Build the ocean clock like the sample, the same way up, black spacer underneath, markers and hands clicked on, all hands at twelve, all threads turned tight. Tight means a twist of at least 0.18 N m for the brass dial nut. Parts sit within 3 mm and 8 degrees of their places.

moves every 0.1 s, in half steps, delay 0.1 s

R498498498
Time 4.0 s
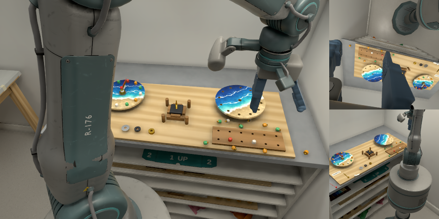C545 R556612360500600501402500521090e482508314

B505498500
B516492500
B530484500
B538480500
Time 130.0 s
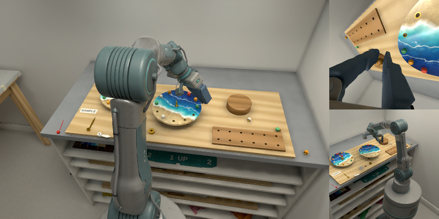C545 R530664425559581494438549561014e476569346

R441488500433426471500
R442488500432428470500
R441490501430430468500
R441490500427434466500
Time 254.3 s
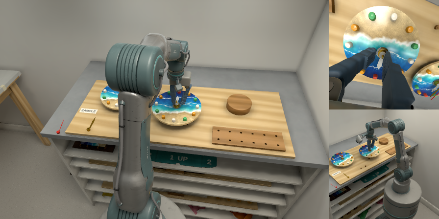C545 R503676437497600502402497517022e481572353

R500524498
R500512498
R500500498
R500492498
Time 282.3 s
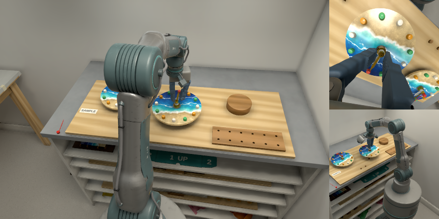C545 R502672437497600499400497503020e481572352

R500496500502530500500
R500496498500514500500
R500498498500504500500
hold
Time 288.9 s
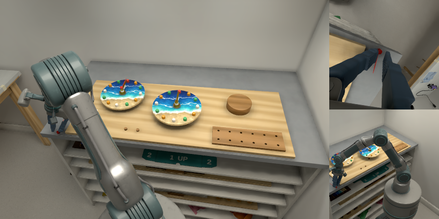C545 R366696419466594499406466499017e437580358

R502518498
hold
hold
R500504498
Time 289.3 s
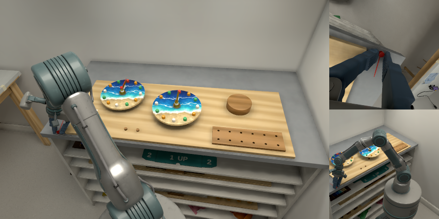C545 R366697419466594500406466499016e436581359

R500502498500500502496
hold
hold
R500496498
R502488498
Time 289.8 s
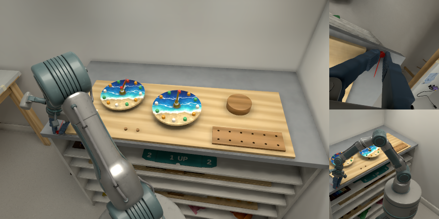C545 R366698419466594500406466499012e436581359

R502470498500500500500
R506456497
R514458498
R524470498
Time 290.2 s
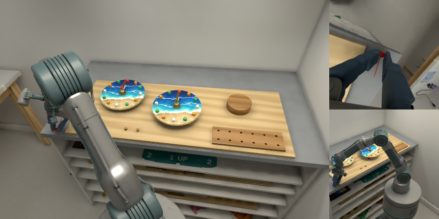C545 R367691419466594500406466499012e439578356

R518482499
hold
R502498498
hold
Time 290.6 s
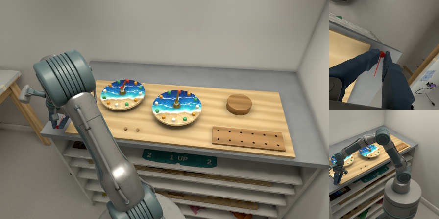C545 R369689419466594500406466499012e440577355

hold
hold
R518494501
R541488503500500498500
R570480508498500498500
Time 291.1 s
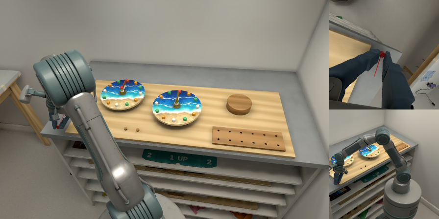C545 R372689419466594500406466499012e443576354

R591476510498502498500
R612474515498504498500
R622472515498506498500
R625472515498506498500
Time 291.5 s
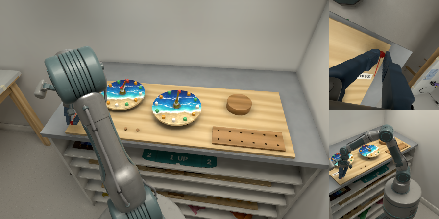C545 R392684422467594499406467501012e453572351

R626472516499504496500
R626472516499504496500
R628472515500504498500
R627472517500504500500
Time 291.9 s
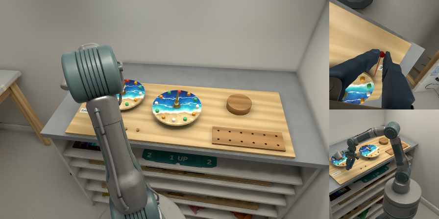C545 R419678426467594499406467505012e463569346

R627474518500506500500
R628474518
R626474517502504500500
R627474518502506499500
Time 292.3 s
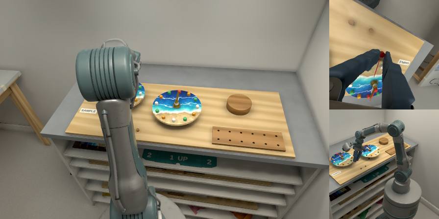C545 R446673430466594501406466508012e471569345

R627476517502506499500
R627478519502506499500
R627480519504506499500
R628482520504508499500
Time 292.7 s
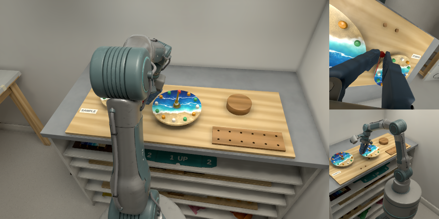C545 R473668434465593504407464512012e478569347

R625486519504508499500
R610496516
R588508512500502500500
R550518507
